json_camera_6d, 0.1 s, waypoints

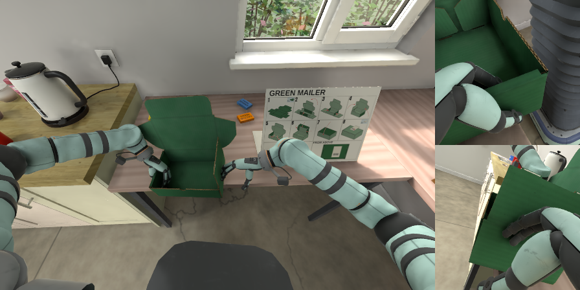R 51 122 528, -37 79 48, -90 -44 3, 61, tips 12 0 104, 19 75 106, 3 73 105. L -218 150 603, -8 94 34, -100 -7 -4, 5, tips 11 -31 104, 18 -47 105, 3 -50 105. Base. Head 4 46. Camera 1406, -1 -63 -78
{"right": {"position": [0.051, 0.122, 0.528], "rotation": [-0.235, 0.421, -0.876, -0.897, -0.440, 0.029], "gripper": 0.061, "thumb": [0.012, 0.000, 0.104], "index": [0.019, 0.075, 0.106], "middle": [0.003, 0.073, 0.105]}, "left": {"position": [-0.218, 0.150, 0.603], "rotation": [0.008, 0.345, -0.938, -0.997, -0.073, -0.036], "gripper": 0.005, "thumb": [0.011, -0.031, 0.104], "index": [0.018, -0.047, 0.105], "middle": [0.003, -0.050, 0.105]}, "base": [0.000, 0.000, 0.000], "head": [0.073, 0.807]}

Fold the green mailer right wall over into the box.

{"right": {"position": [0.024, 0.113, 0.529], "rotation": [-0.057, 0.550, -0.834, -0.948, -0.291, -0.127], "gripper": 0.061, "thumb": [0.012, 0.003, 0.104], "index": [0.018, 0.077, 0.105], "middle": [0.004, 0.075, 0.105]}, "left": {"position": [-0.215, 0.151, 0.604], "rotation": [0.001, 0.345, -0.939, -0.997, -0.076, -0.029], "gripper": 0.000, "thumb": [0.014, -0.053, 0.095], "index": [0.017, -0.037, 0.100], "middle": [0.004, -0.044, 0.102]}, "base": [0.000, 0.000, 0.000], "head": [0.073, 0.807]}
